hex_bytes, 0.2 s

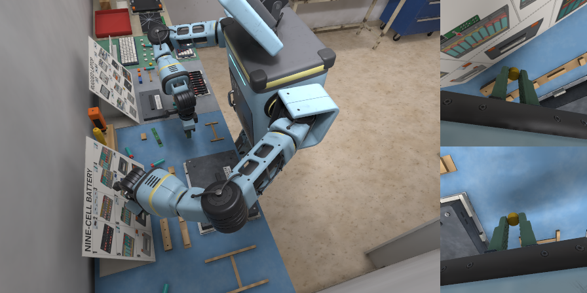R -105 894 723, 0 100 1, -30 -1 95, 19. L -222 884 354, 0 100 1, 51 -1 86, 19. Base. Camera 988, 4 81 59, 100 -5 0

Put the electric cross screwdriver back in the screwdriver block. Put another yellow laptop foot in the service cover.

7FD5017F6800800800FFF800800800800800800FFF800800800
